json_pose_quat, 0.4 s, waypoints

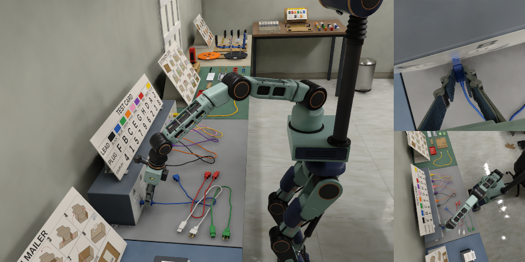R 675 341 59, 30 -1 -95, -1 -100 0, 20. Base. Camera 260 1380 968, 16 -86 -48, -99 -15 -7
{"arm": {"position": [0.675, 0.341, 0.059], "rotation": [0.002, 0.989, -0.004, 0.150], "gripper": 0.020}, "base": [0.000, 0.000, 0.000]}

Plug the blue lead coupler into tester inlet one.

{"arm": {"position": [0.686, 0.340, 0.059], "rotation": [0.002, 0.988, -0.004, 0.151], "gripper": 0.000}}
